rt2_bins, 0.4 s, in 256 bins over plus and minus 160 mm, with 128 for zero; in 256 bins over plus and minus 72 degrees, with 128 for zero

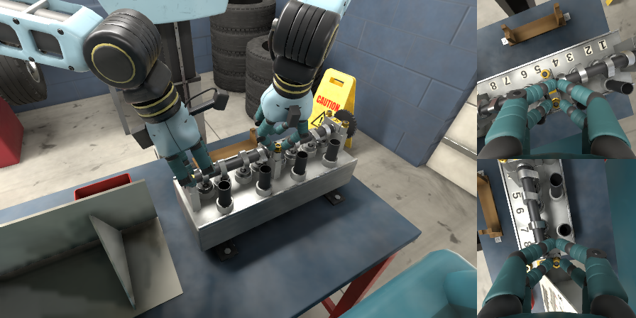R 478 -107 194, 5 28 -96, 98 -18 0, 0, tips 19 -7 129, 19 6 128, -19 12 131, -19 -12 131. L 461 66 193, -27 10 -96, 36 93 0, 0, tips 19 8 129, 19 -6 129, -19 -13 131, -19 12 131. Base. Camera 796 -202 509, -66 35 -66, 48 88 0

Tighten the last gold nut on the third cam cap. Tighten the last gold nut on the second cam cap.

0 135 121 128 128 128 48 255 128 133 125 128 121 125 128 121 124 128 135 124 136 133 128 129 128 47 255 128 120 124 128 140 122 128 140 122 128 116 121 128 128 128
